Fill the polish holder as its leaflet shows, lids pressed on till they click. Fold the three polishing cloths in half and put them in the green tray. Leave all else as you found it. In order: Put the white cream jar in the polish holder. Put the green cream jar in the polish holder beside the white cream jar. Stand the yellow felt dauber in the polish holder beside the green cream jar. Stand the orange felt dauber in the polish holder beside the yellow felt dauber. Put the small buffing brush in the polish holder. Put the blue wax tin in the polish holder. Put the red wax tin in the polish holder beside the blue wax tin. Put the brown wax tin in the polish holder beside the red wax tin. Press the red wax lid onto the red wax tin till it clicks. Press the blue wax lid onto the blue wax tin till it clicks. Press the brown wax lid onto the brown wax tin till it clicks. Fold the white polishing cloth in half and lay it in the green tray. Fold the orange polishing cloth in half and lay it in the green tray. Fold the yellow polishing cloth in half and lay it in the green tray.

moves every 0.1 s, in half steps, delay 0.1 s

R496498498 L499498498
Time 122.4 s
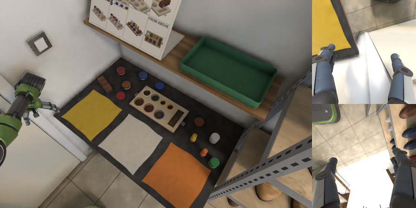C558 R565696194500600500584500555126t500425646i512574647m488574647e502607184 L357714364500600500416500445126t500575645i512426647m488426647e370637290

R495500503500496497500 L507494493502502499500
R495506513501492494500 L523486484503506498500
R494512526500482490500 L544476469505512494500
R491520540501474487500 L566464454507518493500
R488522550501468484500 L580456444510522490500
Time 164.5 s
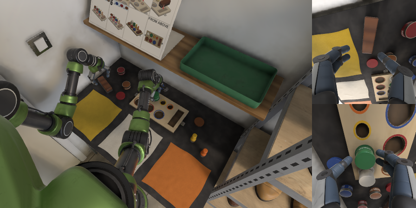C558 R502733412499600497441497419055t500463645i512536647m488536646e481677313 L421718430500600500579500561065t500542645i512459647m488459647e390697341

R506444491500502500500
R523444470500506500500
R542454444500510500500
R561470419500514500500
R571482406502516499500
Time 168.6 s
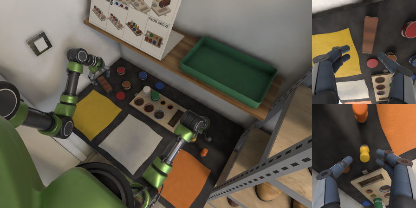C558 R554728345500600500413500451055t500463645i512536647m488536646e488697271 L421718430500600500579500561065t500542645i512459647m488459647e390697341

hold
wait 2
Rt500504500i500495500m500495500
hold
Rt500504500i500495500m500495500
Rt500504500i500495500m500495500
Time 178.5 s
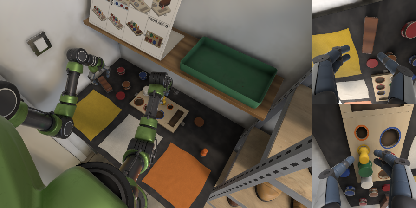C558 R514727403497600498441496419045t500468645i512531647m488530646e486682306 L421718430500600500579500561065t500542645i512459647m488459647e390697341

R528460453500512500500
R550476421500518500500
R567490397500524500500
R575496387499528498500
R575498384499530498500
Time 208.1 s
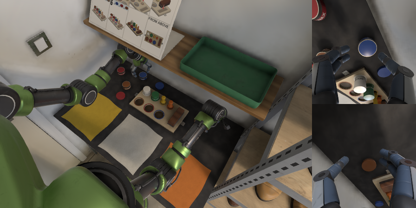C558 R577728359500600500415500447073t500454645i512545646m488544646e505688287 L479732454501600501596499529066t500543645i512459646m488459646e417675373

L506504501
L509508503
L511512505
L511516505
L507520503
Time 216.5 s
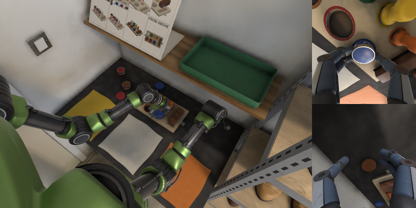C558 R577728359500600500415500447073t500454645i512545646m488544646e505688287 L508737381501600501599498516044t500531645i512469646m488470646e415693335

L497500502
L496496501
L497494502494500499500
L497494502487500499500
L496494505483500497500
L496494505481500497500
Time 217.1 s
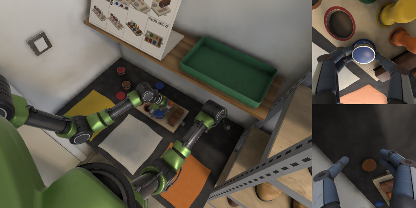C558 R577728359500600500415500447073t500454645i512545646m488544646e505688287 L507736381502600499599499516044t500531645i512469646m488470646e415693336

L495494503481500497500
L497492502481500497500
L497494502486500498500
hold
hold
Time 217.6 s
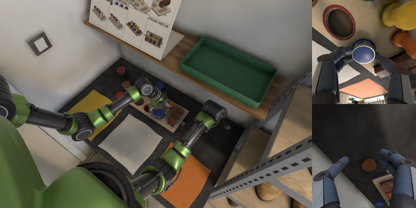C558 R577728359500600500415500447073t500454645i512545646m488544646e505688287 L507735382504599486599499516044t500531645i512469646m488470646e416692339

hold
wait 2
L502498499
hold
hold
L499500498
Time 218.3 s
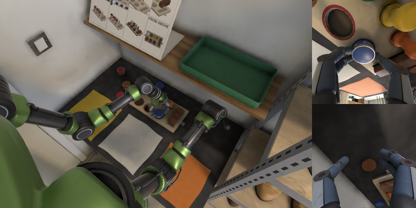C558 R577728359500600500415500447073t500454645i512545646m488544646e505688287 L507735382504599485599499516044t500531645i512469646m488470646e417692340

L497502500
L497504500
L497504500
L497504500
L497504500
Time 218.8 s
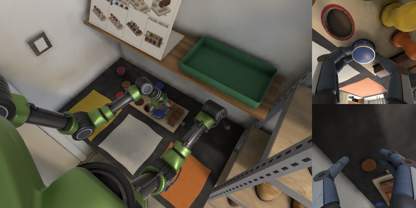C558 R577728359500600500415500447073t500454645i512545646m488544646e505688287 L508735382504599485599498516044t500531645i512469646m488470646e417692340

hold
hold
hold
hold
hold
L499502498
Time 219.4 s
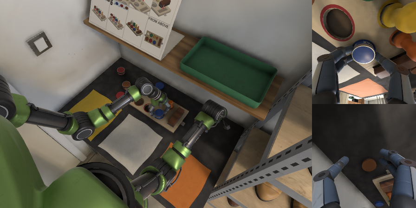C558 R577728359500600500415500447073t500454645i512545646m488544646e505688287 L507736382504599485599499516044t500531645i512469646m488470646e417692340

L499504498
hold
hold
Lt500492499i500507499m500507499
Lt500497500i500502500m500502500
Lt500501500i500499500m500499500
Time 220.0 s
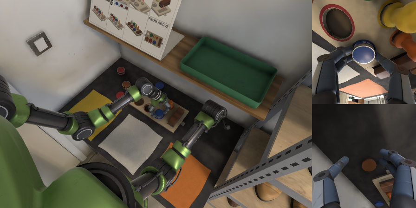C558 R577728359500600500415500447073t500454645i512545646m488544646e505688287 L507737382504599485599499516044t500531645i512469646m488470646e417692340

Lt500502500i500498500m500498500
Lt500503500i500496500m500497500
Lt500504500i500495500m500496500
Lt500506500i500491501m500493500
Li500491501
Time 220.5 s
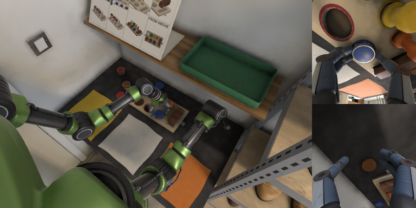C558 R577728359500600500415500447073t500454645i512545646m488544646e505688287 L508737382504599485599499516052t500535645i512466646m488466647e417692340

Li500491501
L497502500i500492500
Li500493500
hold
Li500495501
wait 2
L496492498t500505501i500492501m500496500
L494482499i500491501
L488466504t500504500
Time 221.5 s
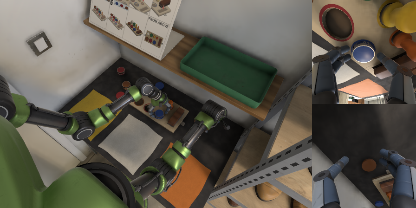C558 R577728359500600500415500447073t500454645i512545646m488544646e505688287 L508736382503599485599499516064t500540645i512457647m488461647e417692340

L478456510502498499500i500502500
L450460530504494502500i500505499
L422474549507490503500i500506499
L402486566508486504500
L394492571509486503500
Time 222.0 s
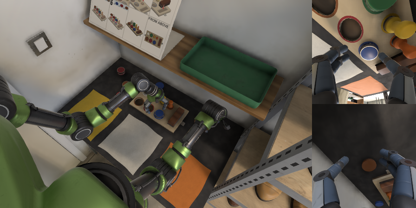C558 R577728359500600500415500447073t500454645i512545646m488544646e505688287 L501730386504599487598499519070t500544645i512455647m488458647e414693340

L393494574509486503500
L392494573511486505500
L392494573511486505500
L392496573511486505500
L393496574509486503500
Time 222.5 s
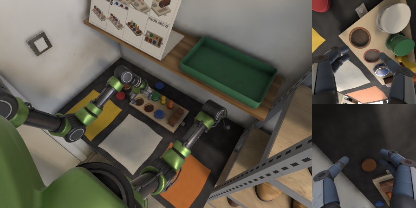C558 R577728359500600500415500447073t500454645i512545646m488544646e505688287 L479729402502600493596500528069t500544645i512457646m488458647e404696339

L396496578508486504500
L408496588508484504500
L423498600505484504500
L441500612504484502500
L451502619503486500500
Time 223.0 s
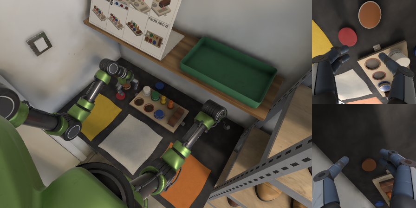C558 R577728359500600500415500447073t500454645i512545646m488544646e505688287 L460728419501600499592500538069t500544645i512457646m488458647e399696342

L458504622503486500500
L459504623501486502500
L461504622501484502500
L461502622501484502500
L461502622502484499500
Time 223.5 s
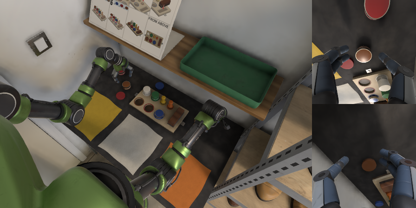C558 R577728359500600500415500447073t500454645i512545646m488544646e505688287 L451729444500600499588500548069t500544645i512457646m488458647e402690358

L462504617502486499500
L470508587502490499500
L481514553503494500500
L492512523
hold
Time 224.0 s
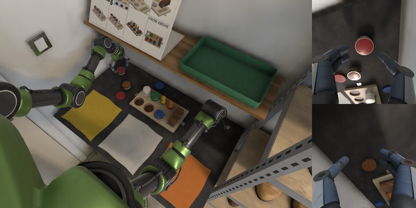C558 R577728359500600500415500447073t500454645i512545646m488544646e505688287 L444731465500600499583500555069t500544645i512457646m488458647e403680373

hold
hold
hold
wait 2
L502498496
hold
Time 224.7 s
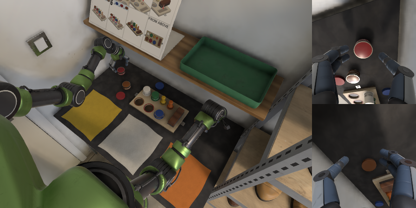C558 R577728359500600500415500447073t500454645i512545646m488544646e505688287 L444732466500600500583500556069t500544645i512457646m488458647e403680374

hold
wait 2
L499502498
L499506498
L498514497
L498518497
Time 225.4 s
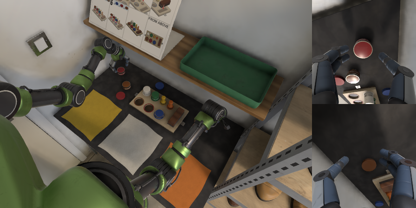C558 R577728359500600500415500447073t500454645i512545646m488544646e505688287 L444733466500600500583500556069t500544645i512457646m488458647e403680374

L498522497
L499522498
L499520498
L499516498
hold
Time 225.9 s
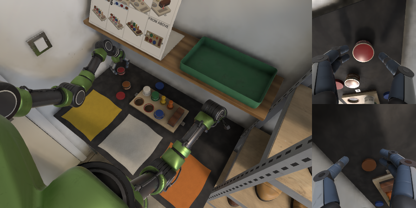C558 R577728359500600500415500447073t500454645i512545646m488544646e505688287 L444738466500600500583500556069t500544645i512457646m488458647e403680374

hold
hold
hold
Lt500495500i500505500m500505500
hold
Lt500495500i500505500m500505500
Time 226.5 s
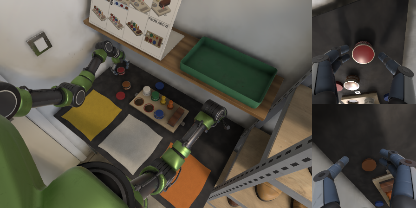C558 R577728359500600500415500447073t500454645i512545646m488544646e505688287 L444739466500600500583500556066t500542645i512459646m488459647e403680374

Lt500495500i500505500m500505500
Lt500495500i500505500m500505500
Lt500495500i500505500m500505500
Lt500495500i500505500m500505500
Lt500495500i500505500m500505500
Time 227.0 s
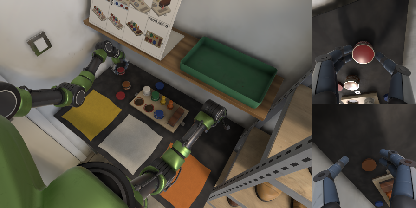C558 R577728359500600500415500447073t500454645i512545646m488544646e505688287 L444739466500600500583500556051t500535645i512466646m488466647e403680374

Lt500495500i500505500m500505500
Lt500500501i500505500m500501500
Lt500496499i500502499m500503499
Lt500489497i500507498m500508498
Lt500482494i500511497m500513497
Lt500482495i500513497m500513497
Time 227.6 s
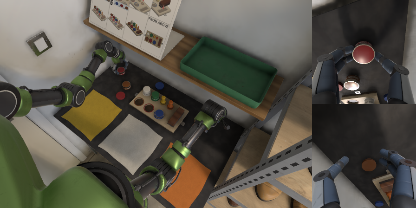C558 R577728359500600500415500447073t500454645i512545646m488544646e505688287 L444739466500600500583500556044t500531645i512469646m488470646e403680374

Li500514498m500515497
Li500514497
hold
hold
L500490497
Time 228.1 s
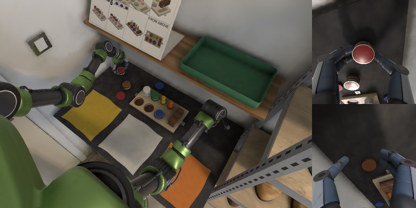C558 R577728359500600500415500447073t500454645i512545646m488544646e505688287 L444739466500600500583500556043t500530645i512469646m488470647e403680374

L499478496
L500462493
L501452487
L509450464500504500500
L518458439500508500500
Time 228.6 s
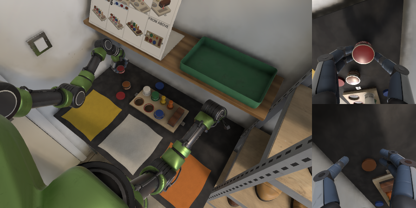C558 R577728359500600500415500447073t500454645i512545646m488544646e505688287 L444733465500600500583500556043t500530645i512469646m488470647e403681373

L527472413500512500500
L532486395500514500500
L535494386498516501500
L536498380497518500500
L538498379497518500500
